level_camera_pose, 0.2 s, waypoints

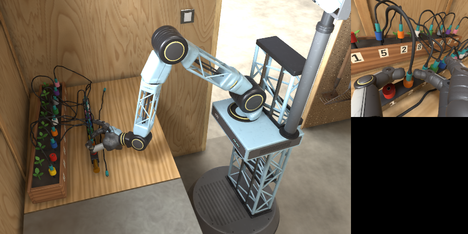R -394 1119 1107, -93 28 26, 26 -3 97, 17, tips 0 -22 156, 30 95 176, 0 19 159, -30 95 176. Base. Camera 2073, 1 66 75, 100 -2 0
R402780527407528526526497597017t500500500i500500500m500500500r500500500 B500500500

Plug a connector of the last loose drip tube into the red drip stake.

R403780526407528526526497597024t500496501i500518490m500504501r500518490
